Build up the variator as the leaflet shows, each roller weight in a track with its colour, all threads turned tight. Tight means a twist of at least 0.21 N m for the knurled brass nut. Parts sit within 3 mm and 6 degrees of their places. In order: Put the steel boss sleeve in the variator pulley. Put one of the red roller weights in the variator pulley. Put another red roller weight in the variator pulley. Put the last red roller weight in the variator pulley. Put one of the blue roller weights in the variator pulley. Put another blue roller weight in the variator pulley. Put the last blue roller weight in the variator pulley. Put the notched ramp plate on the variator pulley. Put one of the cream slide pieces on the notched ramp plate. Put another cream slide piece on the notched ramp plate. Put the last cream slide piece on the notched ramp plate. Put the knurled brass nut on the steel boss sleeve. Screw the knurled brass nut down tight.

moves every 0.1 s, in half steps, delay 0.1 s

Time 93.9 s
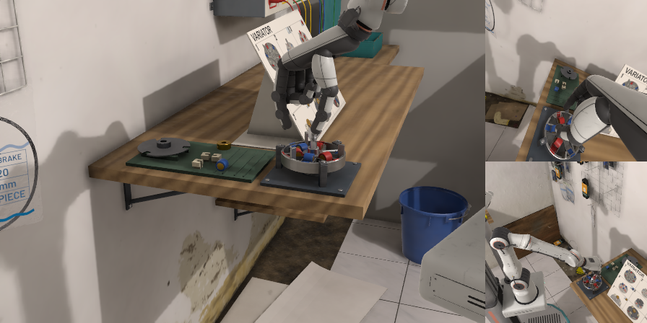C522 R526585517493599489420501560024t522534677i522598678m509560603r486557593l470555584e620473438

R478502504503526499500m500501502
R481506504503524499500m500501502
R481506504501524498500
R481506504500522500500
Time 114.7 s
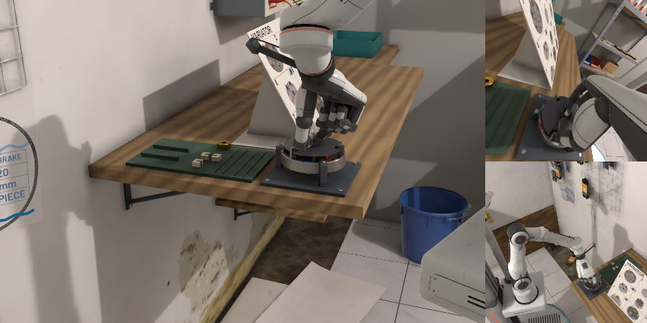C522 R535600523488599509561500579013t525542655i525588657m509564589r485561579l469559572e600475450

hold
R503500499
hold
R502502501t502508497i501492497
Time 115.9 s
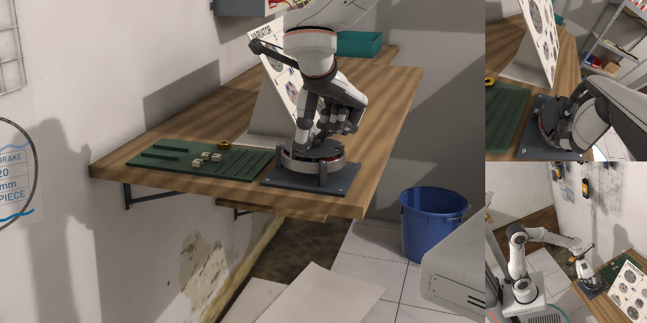C522 R535600523487599510560500580022t525536655i524595657m509564591r486560581l469559573e601475449

R496456502t500508499i500493499m500499512r500499511l502497510
R484442506500496500500t500504500i500499500m500500507r500500508l501499508
R443466517498486499500i500501500
R399502529498476499500t500502499i500497499m500500499r500500499l500500499
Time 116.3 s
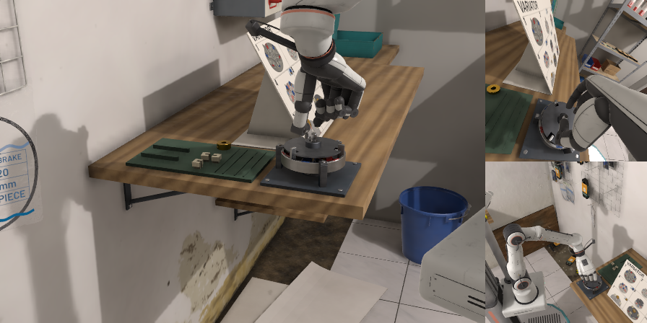C522 R529591524486599509557500582018t524539654i524595656m509562605r486557594l470556585e602475448

R375526536498470496500t500499500i500498500m499500500r499500500l501500500
R373532538498470496500t500501500r499500500
R375532536495470489500t501505499i501496499m500500498r500501498l500500498
R380532535492470483500t500501500i500499500m500500501r501500500l500499500
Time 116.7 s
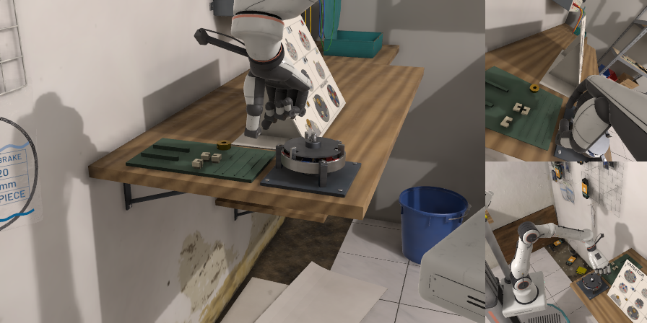C522 R505596531490599504540500592016t524540654i524592656m509562605r485557593l470556584e587480456

R405538527496476485500t500503499i500497499m500500499r500500499l500500499
R439542519498486492500t500499501i500501501m500500502r500500502l500500501
R469528510501492498500t500499501i500501501
R491510503501496503500r500500501
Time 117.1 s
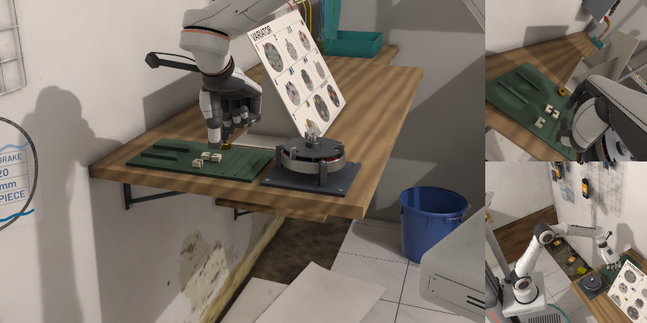C522 R487605536501600500526500597012t524543654i525591656m509562604r486557593l469555584e568492464

hold
hold
R502500501
hold
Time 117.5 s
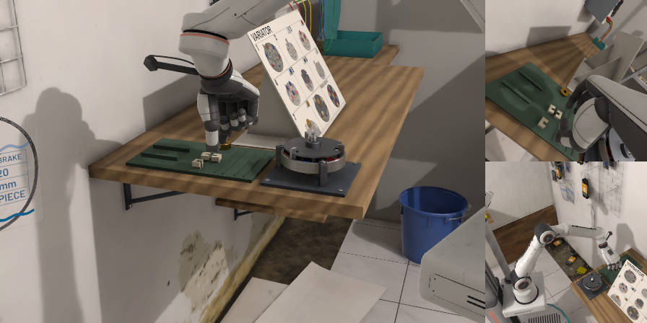C522 R487605536500600500525500597014t524542654i525592656m509562605r486557594l469555584e567493464

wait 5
R503496499
hold
hold
hold
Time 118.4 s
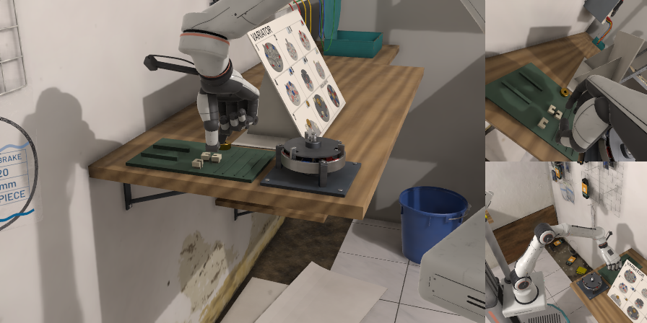C522 R487605536500600500525500597014t524542654i525592656m509562605r486557594l469555584e567493464

R501512503
R499526504
R499530504
R498526503500498500500t500503500i500497500
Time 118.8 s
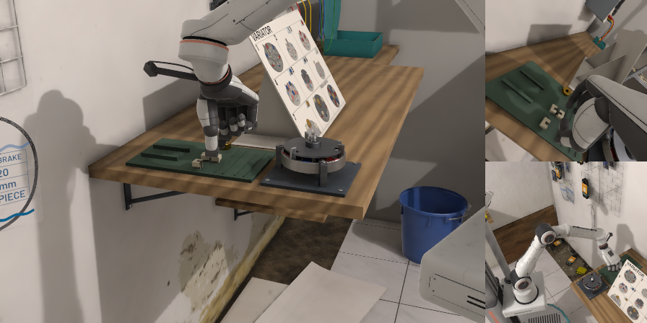C522 R486610537500600500525500597014t524542654i525592656m509562605r486557594l469555584e565495466

R498518503t500505500i500495500
R501512503t500505500i500495500
R502504501i500495500
R503500499t500502500i501495500
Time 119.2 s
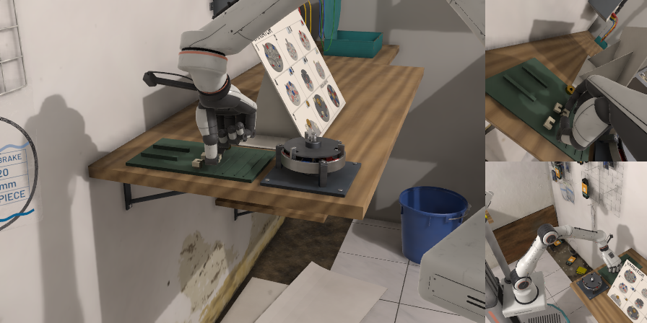C522 R486613538500600500524500597006t524547655i525587657m509562605r486557594l469555584e564496466

Rt500497500i500499500
Rt500500499i500498498m500500499r500500499l501500499
Rt501504498i501495497m500500495r500500496l501501496
Rt501506498i501494497r500500496
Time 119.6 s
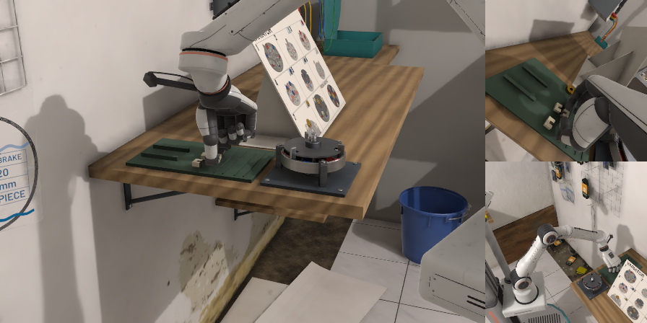C522 R486613537500600500524500597006t524546654i525585656m509562604r486557593l470555584e564496466

R503492499m500500495r500500496l501501496
R504468501500502500500t501507498i501493498m500500496r500500496l501501497
R513444499500508500500m500500496r500501496l501501497
R544438496502528504500m500500496r500501496l500501497
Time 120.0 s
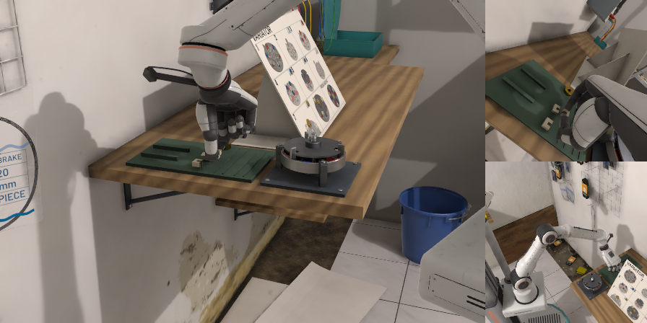C522 R486609538500600500525500597004t525547654i525584656m509562598r486557587l470557578e564495466

R575444492503550507500m500500496r500501496l500501497
R595456491504564508500t500507497m500500496r500501496l500501497
R603466490504572508500m500500496r499501496l500501497
R608472490501574503500
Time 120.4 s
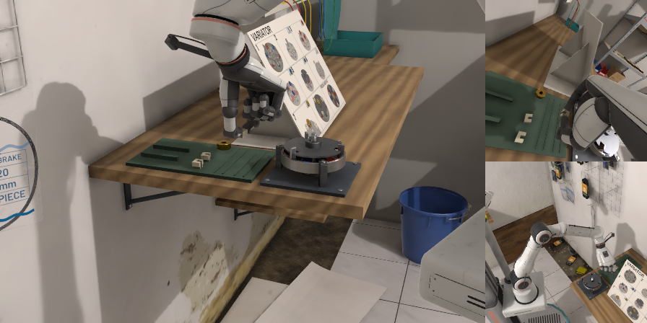C522 R505597536493600505566501575004t524548654i525584657m509562592r486559581l469559574e574488463

R607472492493574496500m500502498r499502498
R605472491489574491500
R599476492489570491500
R573498496493550493500
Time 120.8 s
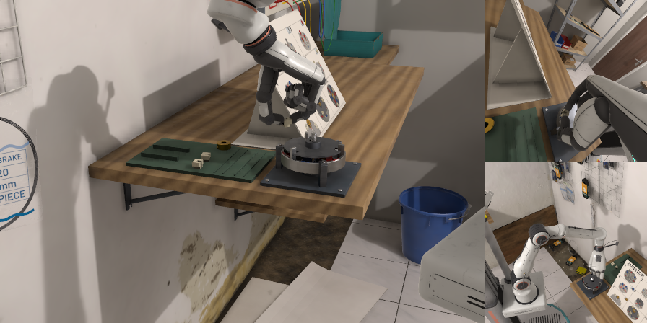C522 R525592534497600503593502536005t524548654i525584657m509564590r485560580l469559573e578486465

R545518497494530494500
R521520497496516495500
R508508498
hold
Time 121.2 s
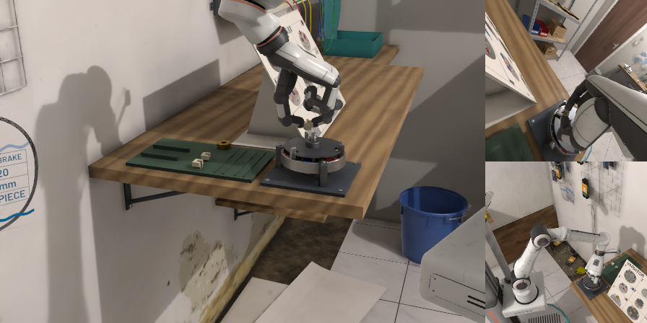C522 R533594533500600500599500516005t524548654i525584657m509564590r485560580l469559573e578487468

hold
R503500499
hold
R503498499
hold
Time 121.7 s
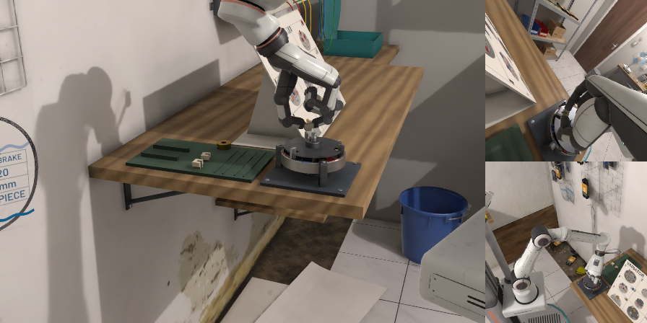C522 R533595533500600500599500516005t524548654i525584657m509564590r485560580l469559573e578488469

hold
R501500498502502501500
R500504500
R502508501
R503508499
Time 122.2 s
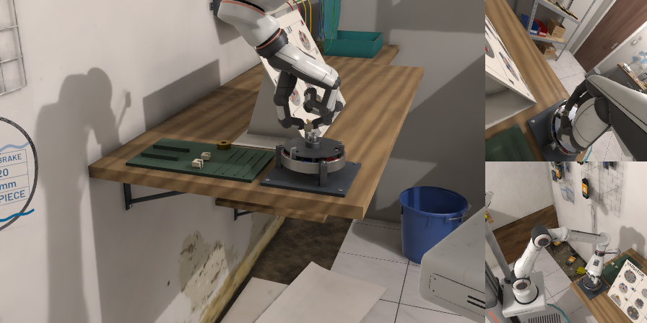C522 R533595534500600500599500515005t524548654i525584657m509564590r485560580l469559573e578488469

R503508499
R503508499
R503506499
hold
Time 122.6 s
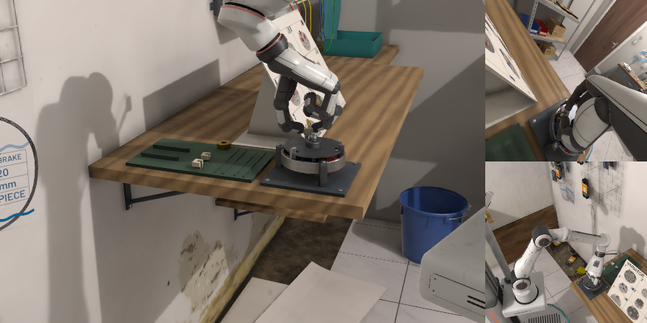C522 R533598534500600500599500515005t524548654i525584657m509564590r485560580l469559573e577488469

hold
hold
R503500499506500502500
R502502501512500503500
R502502501515500503500
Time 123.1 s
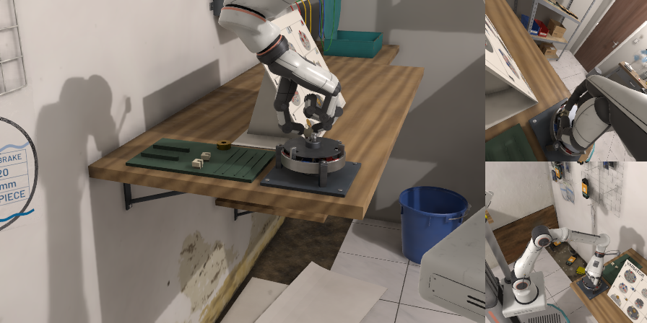C522 R533598534499600505599500515005t524548654i525584657m509564590r485560580l469559573e578488468

R502502501512500501500
R502502501506500502500
R502504501502500501500
R503504499497500501500
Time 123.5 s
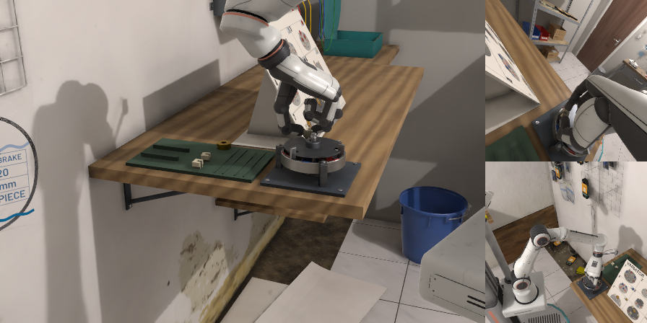C522 R533599535498599511599500515005t524548654i525584657m509564590r485560580l469559573e578487467

R502504501491500499500
R502502501489500498500
R502500501491500499500t501505498i501494497r500501499
Rt500502499i500498499
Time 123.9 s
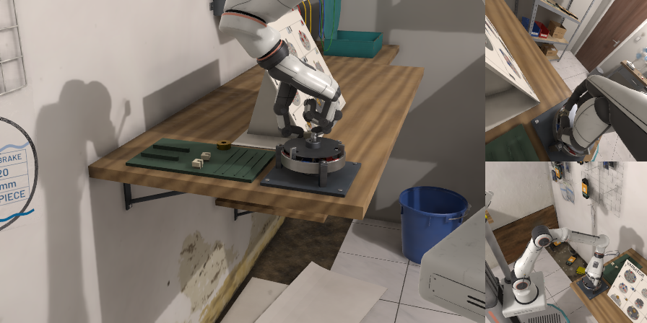C522 R533600535499600504599500515005t524548654i525584657m509564590r485560580l469559573e577489469

Rt500499500i500501500r500499500
Rt500499500r500499500
Rt500498500i500502500
R501498498502500501500t500498500i500502500
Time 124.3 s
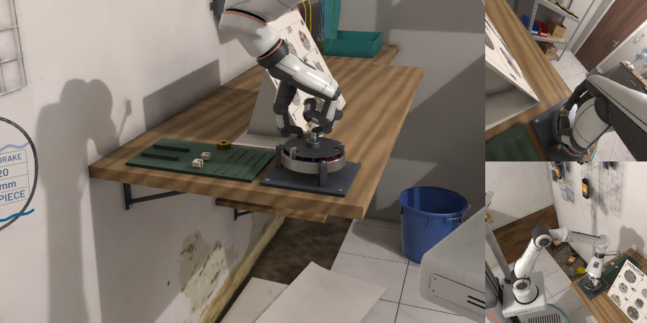C522 R533600535499600504599500515008t524546654i525585657m509564590r486559580l469559573e577489469

Rt500497500i500503500
R503494499503500499500t500499500i499503500m500499503r500499502l500499502
R503494499m500499508r500499505l500499504
Rm500499508r500499505l500498504
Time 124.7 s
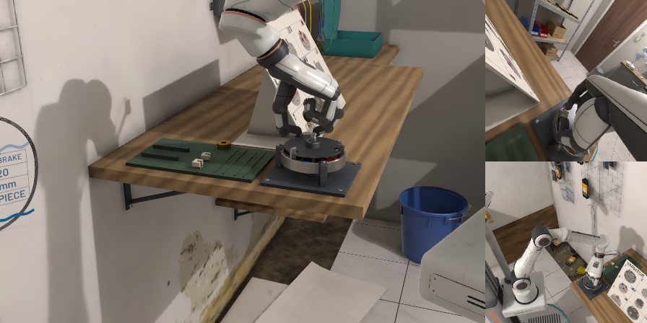C522 R533599535499600505599500515011t524544654i525589657m509563593r486558583l469558575e577488469

R503496499m500500509r500499509l501498508
Rm500499507
R503498499r500499506l501499506
R503498499t500498500i500502499m500500503r500500503l501500502
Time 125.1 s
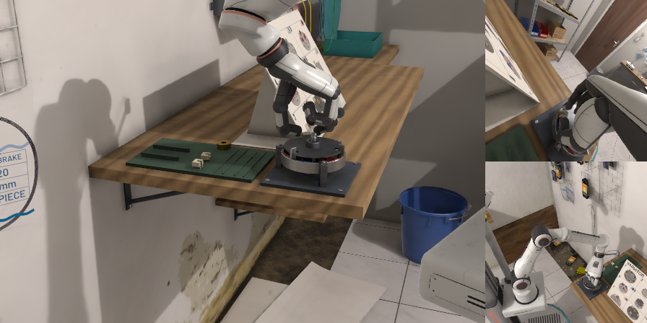C522 R533599535499600505599500515011t524544654i525590657m509562603r486557591l469556582e577488469

R503488499497500501500l501500501
R501476498496500499500t500499501i500500499r500500501
R500456500496496499500i500499500
R496446499498490499500
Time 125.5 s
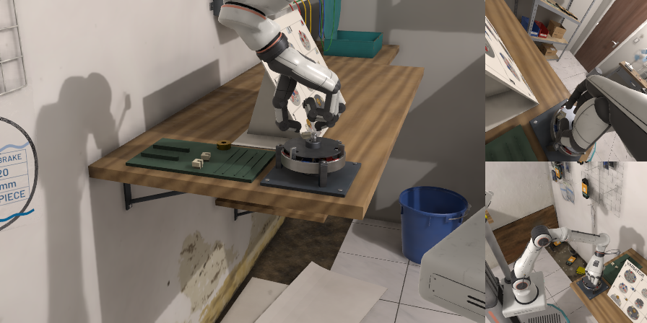C522 R533596534500600503599500515013t524542655i525591656m509562605r486557593l470556584e578488469

R478458497500468500500
R461480498500444500500
R453498495500432500500
R450508495500428500500
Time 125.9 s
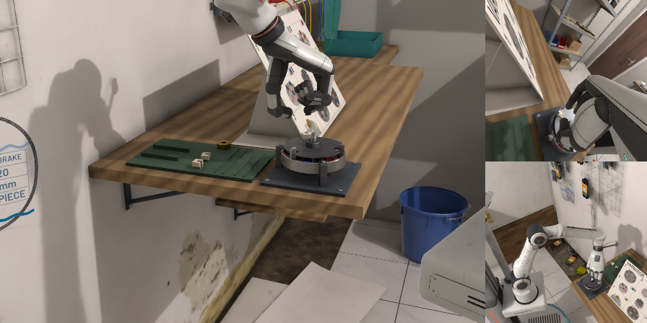C522 R526588534499600502590500544013t524542655i525591656m509562605r486557594l470556584e581485464

R450512495500428500500
R449512497499428502500
R449514497501426503500
R449512497501426503500
